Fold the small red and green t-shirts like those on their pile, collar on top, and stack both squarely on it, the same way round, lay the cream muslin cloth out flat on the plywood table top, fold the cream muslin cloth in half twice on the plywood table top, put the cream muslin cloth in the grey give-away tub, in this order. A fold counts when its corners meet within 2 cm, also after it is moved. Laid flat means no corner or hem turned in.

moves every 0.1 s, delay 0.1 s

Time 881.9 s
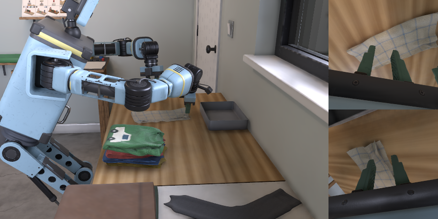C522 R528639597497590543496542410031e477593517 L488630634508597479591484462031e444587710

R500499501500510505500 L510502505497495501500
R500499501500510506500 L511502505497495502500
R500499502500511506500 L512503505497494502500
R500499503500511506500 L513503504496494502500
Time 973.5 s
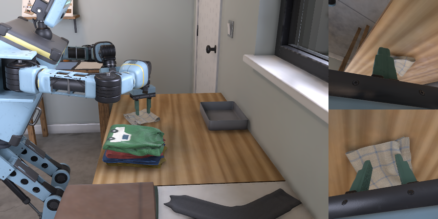C522 R475646597500600500410500456048e449590524 L436633640517591463591500542000e390599727

R498514500
R499511500
R500510500
R500506500
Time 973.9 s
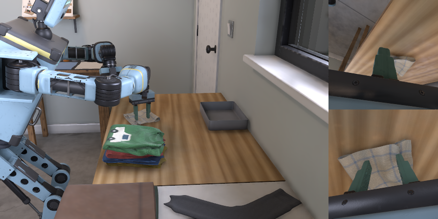C522 R475651597500600500410500456048e449593524 L436633640517591463591500542000e390599727

hold
hold
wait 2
R500502500
R500505500
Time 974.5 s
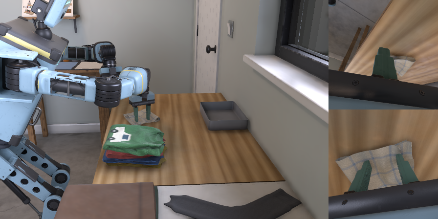C522 R475652597500600500410500456048e449593524 L436633640517591463591500542000e390599727

R500507500
R500507500
R500506500500500499497
R500505500500500500496
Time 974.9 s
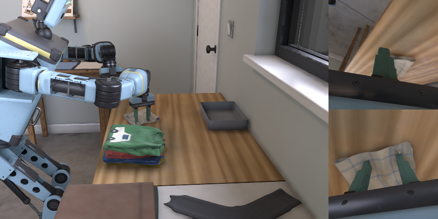C522 R475654597500600500410500457048e449594524 L436633640517591463591500542000e390598727

R500504500
R500503500
R500502500500500500503
hold
